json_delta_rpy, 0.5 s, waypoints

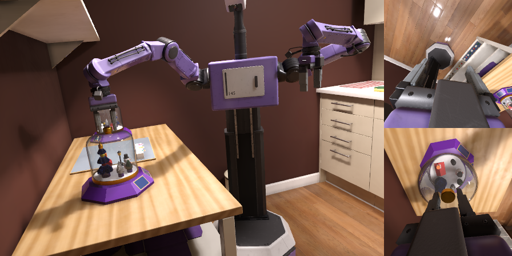R 561 -539 240, 1 0 -100, -48 88 0, 43. L 361 250 302, 0 0 -100, 71 -71 0, 94. Base. Camera 1511 -90 459, -96 -13 -24, -11 99 -10

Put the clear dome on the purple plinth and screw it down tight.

{"right": {"position": {"x": -1.8, "y": -1.5, "z": 0.3}, "rotation": {"roll": 0.0, "pitch": 0.5, "yaw": 50.2}}, "left": {"position": {"x": -0.2, "y": 0.1, "z": 0.2}}}
